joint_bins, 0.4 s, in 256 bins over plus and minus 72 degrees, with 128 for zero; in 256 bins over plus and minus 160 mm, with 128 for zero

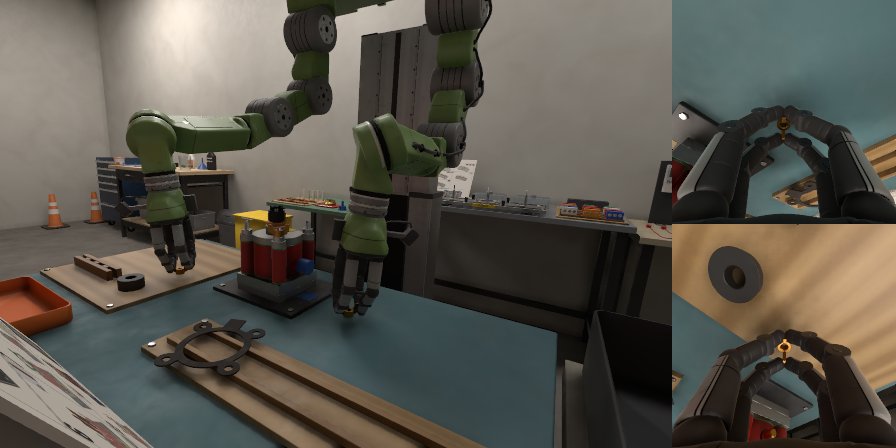R joints 2 0 53 32 150 110 -82, 514 -185 39, -10 10 -99, -71 -70 0, 0, tips 18 -6 146, 18 8 147, -18 7 146, -18 -7 146. L joints 1 -20 42 72 151 108 9, 450 177 30, 9 -10 -99, 72 69 0, 0, tips 19 6 146, 18 -7 146, -18 -8 146, -18 7 147. Torso joints 847. Base. Camera 889 427 263, -82 -53 -20, -55 84 3

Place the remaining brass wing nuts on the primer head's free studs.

128 126 132 129 126 132 126 0 128 124 131 128 133 132 128 133 132 128 122 133 128 126 131 130 126 132 126 0 128 128 128 128 128 128 128 128 128 128 128 128 128 128 128 128
